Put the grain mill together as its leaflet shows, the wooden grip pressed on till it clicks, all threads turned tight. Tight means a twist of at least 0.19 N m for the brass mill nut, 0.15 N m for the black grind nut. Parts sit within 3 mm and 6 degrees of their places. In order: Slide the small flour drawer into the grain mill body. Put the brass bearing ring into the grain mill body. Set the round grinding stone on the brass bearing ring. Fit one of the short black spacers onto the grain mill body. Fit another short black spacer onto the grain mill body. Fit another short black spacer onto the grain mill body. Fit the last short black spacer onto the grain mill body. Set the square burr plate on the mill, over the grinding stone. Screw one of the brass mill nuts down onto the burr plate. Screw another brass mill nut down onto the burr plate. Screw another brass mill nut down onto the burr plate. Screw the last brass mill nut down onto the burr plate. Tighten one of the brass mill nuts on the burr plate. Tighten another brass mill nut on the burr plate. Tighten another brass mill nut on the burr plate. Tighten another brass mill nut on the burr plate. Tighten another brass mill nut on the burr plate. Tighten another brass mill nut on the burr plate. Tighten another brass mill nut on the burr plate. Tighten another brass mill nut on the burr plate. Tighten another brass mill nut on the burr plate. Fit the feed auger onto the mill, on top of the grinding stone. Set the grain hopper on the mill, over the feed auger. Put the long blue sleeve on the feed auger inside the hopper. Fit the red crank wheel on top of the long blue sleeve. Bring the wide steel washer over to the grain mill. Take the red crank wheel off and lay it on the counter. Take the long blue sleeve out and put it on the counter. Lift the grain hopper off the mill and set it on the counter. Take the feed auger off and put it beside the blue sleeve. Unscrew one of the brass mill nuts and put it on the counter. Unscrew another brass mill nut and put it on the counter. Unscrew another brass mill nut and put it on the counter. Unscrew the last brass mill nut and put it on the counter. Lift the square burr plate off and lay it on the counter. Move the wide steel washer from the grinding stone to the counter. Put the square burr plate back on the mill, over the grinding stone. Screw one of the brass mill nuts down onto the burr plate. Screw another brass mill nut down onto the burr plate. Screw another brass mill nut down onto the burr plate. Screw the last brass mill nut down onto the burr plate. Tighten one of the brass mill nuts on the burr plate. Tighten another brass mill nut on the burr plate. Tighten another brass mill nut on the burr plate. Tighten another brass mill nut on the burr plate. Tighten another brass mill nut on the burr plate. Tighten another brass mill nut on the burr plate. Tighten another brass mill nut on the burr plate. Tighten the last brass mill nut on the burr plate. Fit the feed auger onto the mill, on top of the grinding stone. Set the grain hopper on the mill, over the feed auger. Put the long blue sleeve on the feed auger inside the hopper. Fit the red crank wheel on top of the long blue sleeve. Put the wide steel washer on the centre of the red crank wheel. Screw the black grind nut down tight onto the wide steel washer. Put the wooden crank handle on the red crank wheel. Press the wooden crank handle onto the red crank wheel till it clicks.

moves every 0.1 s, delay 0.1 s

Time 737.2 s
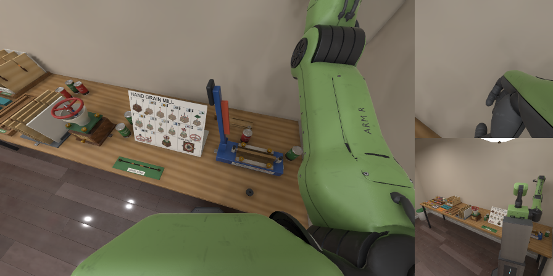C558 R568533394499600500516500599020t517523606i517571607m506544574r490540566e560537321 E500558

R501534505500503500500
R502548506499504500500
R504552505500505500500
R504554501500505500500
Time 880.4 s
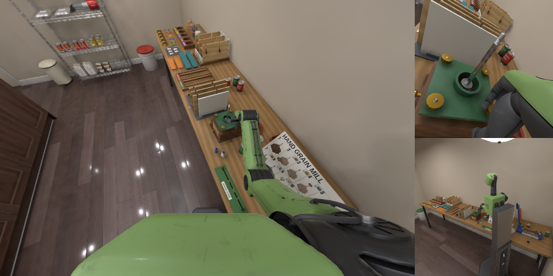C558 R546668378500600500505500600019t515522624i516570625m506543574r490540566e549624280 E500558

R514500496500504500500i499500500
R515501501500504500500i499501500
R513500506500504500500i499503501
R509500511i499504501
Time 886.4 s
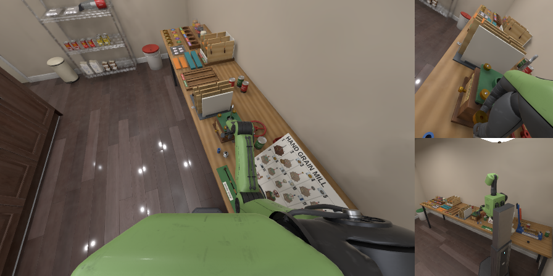C558 R533666359500600500489500599009t515529624i515563626m507545562r490542556e540632263 E500558

B500500554
R499499500500500500500 B500500543
R501499499 B500500524
hold
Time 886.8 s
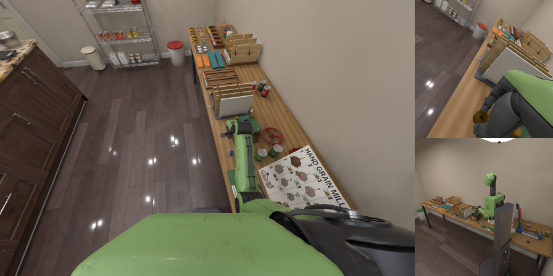C558 R533665358500600500489500599009t515529624i515563626m507545562r490542556e541631263 E500558

R502500499
hold
hold
hold
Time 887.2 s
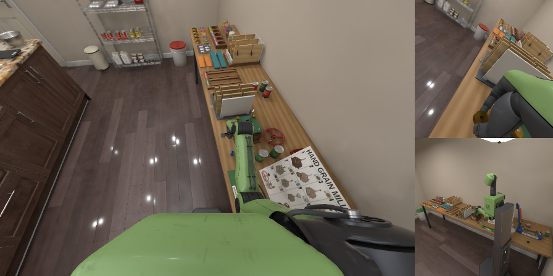C558 R533666358500600500489500599009t515529624i515563626m507545562r490542556e540632263 E500558

R499502500
R500516502
R500533504
R500544504500501500500
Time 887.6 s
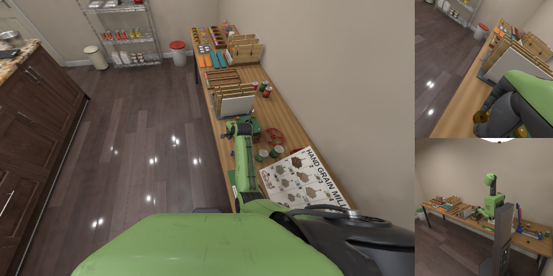C558 R533672359500600500489500599009t515529624i515563626m507545562r490542556e540632263 E500558

R499546502
R499540500
R500530499
R501516500
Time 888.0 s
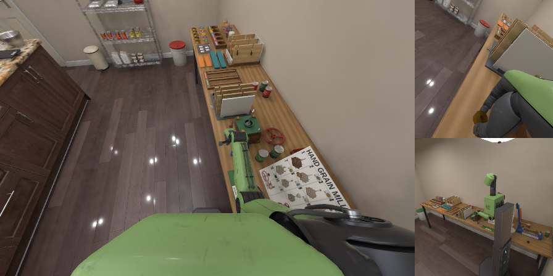C558 R533689360500600500490500600009t515529624i515563626m507545562r490542556e541631263 E500558

hold
R500500500
hold
R500501500
R500508500
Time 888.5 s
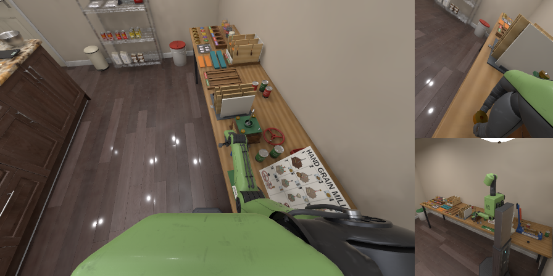C558 R533690360500600500490500600009t515529624i515563626m507545562r490542556e541631263 E500558

R500515501
R500517501500501500500
R499515501
R499509500
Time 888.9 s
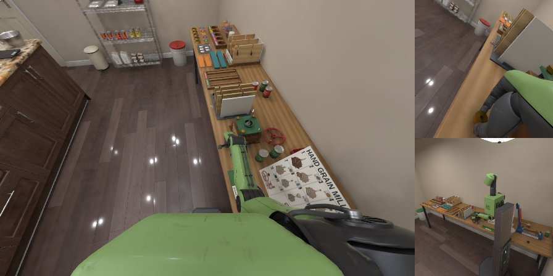C558 R533696360500600500491500600009t515529624i515563626m507545562r490542556e541631265 E500558

R500503500500500500500
hold
R500500500
Rt501509498i501491498r500501500
Rt500503499i500497499r500501500
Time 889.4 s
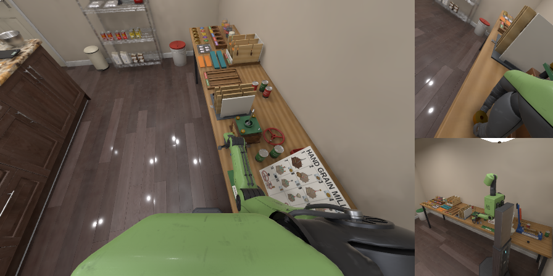C558 R533698360500600500491500600009t515529624i515563626m507545562r490542556e541631266 E500558

R500499500t500499500i500501500r500499500
R500498500t500498500i500502500r500499500
R500495500t500497500i500503500
R500483500t500496500i500504500
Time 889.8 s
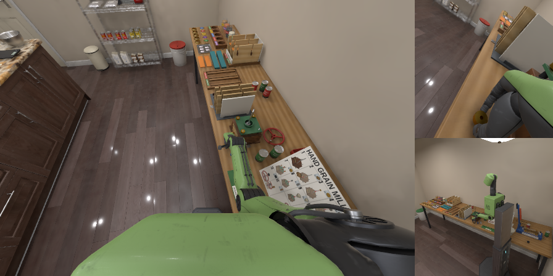C558 R533697360500600500491500600013t515527625i515565626m507545562r490542556e541631265 E500558

R500470500t500492500i500509500m500499505r500499504
R500458500500499500500t500495500m500499506r500499505
R500450500m500500507r500499505
R499446500500499500500i500501499m500500506r500499506
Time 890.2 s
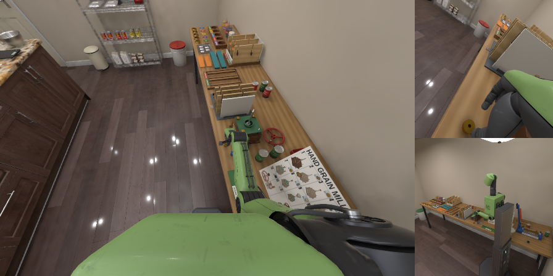C558 R533683360500600500490500600023t515521625i515573626m507544567r490541560e541631263 E500558

R499446500500499500500m500500505r500499505
R500446500
R502447500500499499500m499500502r500500502
R512456500500498496500
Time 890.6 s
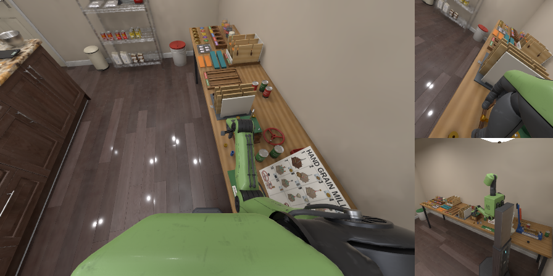C558 R533661360500600501489499599023t515520625i515573625m507544573r490540565e540631265 E500558

R525470499501498492500m500500501
R537492499502498489500
R545511498502498487500
R549520496502497486500
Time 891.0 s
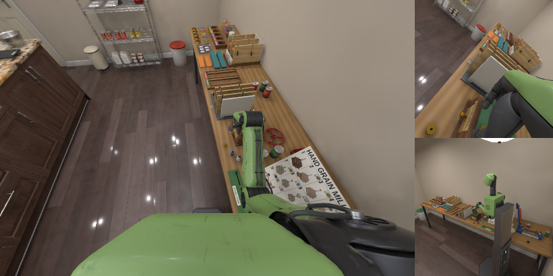C558 R545651360512599503486498599023t515520625i515574625m506544574r490540566e546630268 E500558

R550519495503497485500
R550517494503496485500
R549515494502496485500
R546512494502496485500
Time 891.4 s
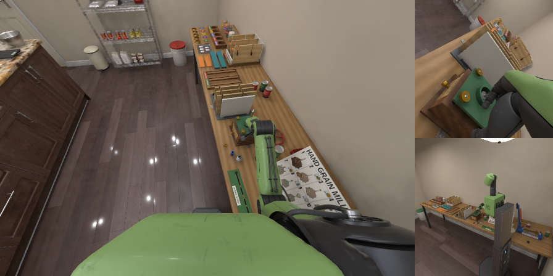C558 R566659358533594508481498598023t515520625i515574625m506544574r490540566e559631261 E500558

R540509494501496487500
R524504496501497492500
hold
hold
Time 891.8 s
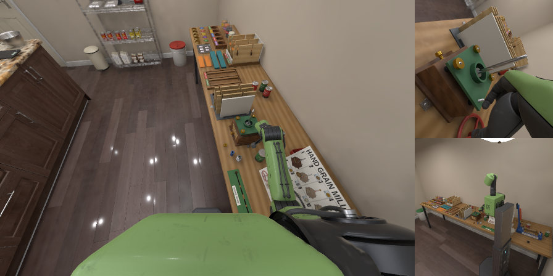C558 R580662357546588512475500597023t515520625i515574625m506544574r490540566e569630256 E500558

hold
R500500500 B500500501
B500500511
B500500529
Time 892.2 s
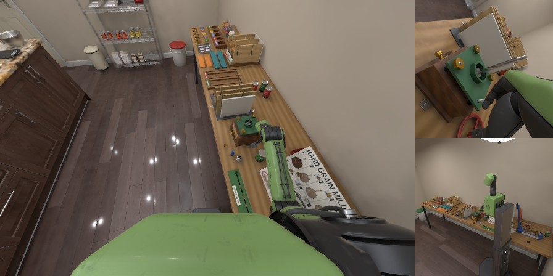C558 R580662357546588512476500597023t515520625i515574625m506544574r490540566e569630256 E500558

B500500547
R498500501 B500500554
R498500501 B500500549
B500500534
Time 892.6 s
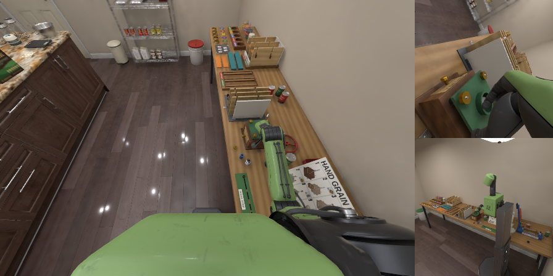C558 R580662357546588512476500597023t515520625i515574625m506544574r490540566e570630255 E500558

B500500515
R502500498
hold
R500500500
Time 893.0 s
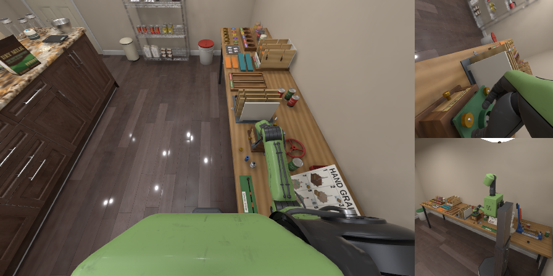C558 R580662357546588512476500597023t515520625i515574625m506544574r490540566e569630257 E500558

hold
hold
hold
R500500500500501501500
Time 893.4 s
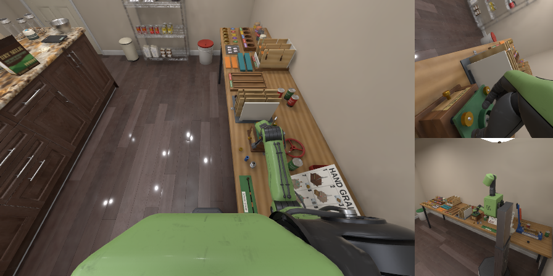C558 R580662356546588512476500597023t515520625i515574625m506544574r490540566e569630256 E500558

R501501500499506504500
R502503501499511508500
R502503502499514510500
R502503501499515511500
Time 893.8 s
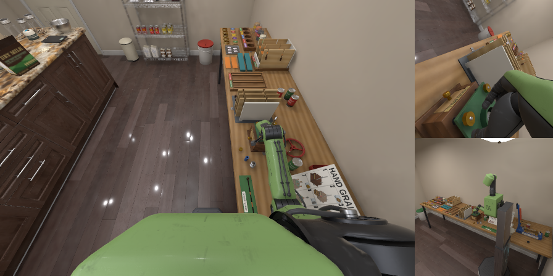C558 R580663357539592506486499599023t515520625i515574625m506544574r490540566e569630258 E500558

R502503501499515510500
R502504501500515510500
R502503501501515510500
R502503500501515510500
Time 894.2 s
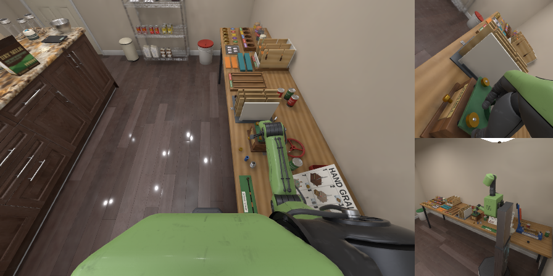C558 R580665357525597498508500600023t515520625i515574625m506544574r490540566e570629261 E500558

R502503500502515509500
R502503500503515509500
R502504499503515509500
R502504499503515509500
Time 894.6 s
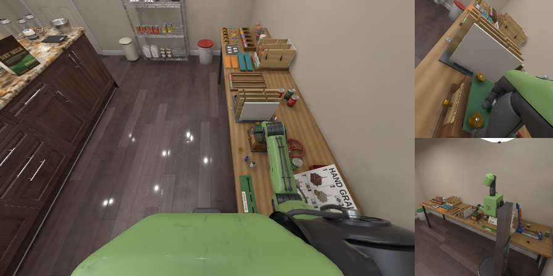C558 R581666357511599497530499595023t515520625i515574625m506544574r490540566e571628262 E500558

R502504499504515509500
R502504499505515509500
R502504499505514508500
R502503499505512508500
